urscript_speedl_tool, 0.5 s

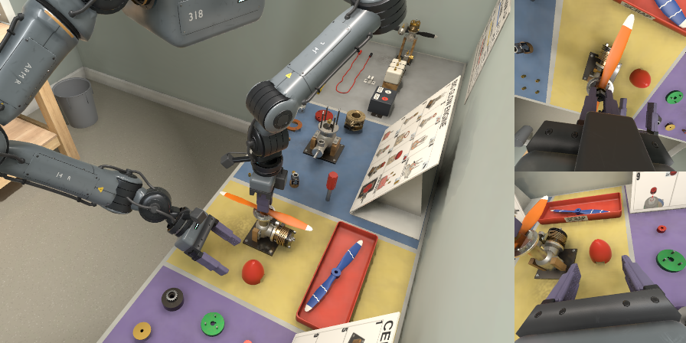R -53 781 500, 77 59 -24, -30 0 -95, 76. L 33 707 597, 0 100 0, -30 0 -95, 16. Base. Camera 838, 1 71 71, 100 -2 0

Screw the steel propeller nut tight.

speedl(in_tool([0.000, 0.000, 0.000, 0.00, 0.00, 0.00]), a=5) # right
rq_move(50) # right
speedl(in_tool([0.000, 0.000, 0.000, 0.00, 0.00, 0.41]), a=5) # left
rq_move(184) # left
set_base([0.000, 0.000, 0.000])
